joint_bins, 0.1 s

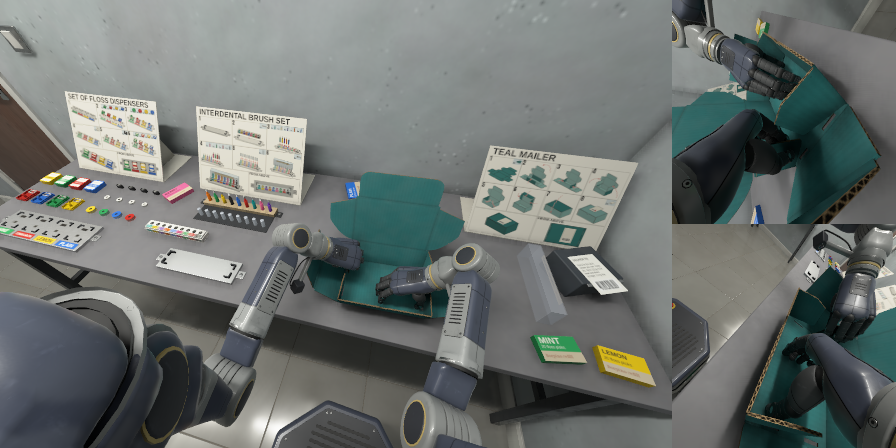R joints -37 28 44 80 19 -104 -92, 441 -49 16, 2 1 -100, -6 100 1, 81, tips 14 -1 124, 21 95 125, 5 94 124, -12 94 122, -27 93 108. L joints 24 15 -27 92 42 -74 -94, 508 110 40, 51 2 -86, -4 100 0, 0, tips 18 -42 124, 22 -55 125, 4 -52 125, -12 -51 121, -27 -50 109. Torso joints 581. Base. Camera 101 24 661, 64 20 -74, 30 -96 0

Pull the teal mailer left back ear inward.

128 128 128 128 128 128 128 206 128 128 128 128 128 128 128 128 128 128 128 128 128 128 128 128 128 128 128 128 128 128 1 128 128 128 128 128 128 128 128 128 128 128 128 128 128 128 128 128 128 128
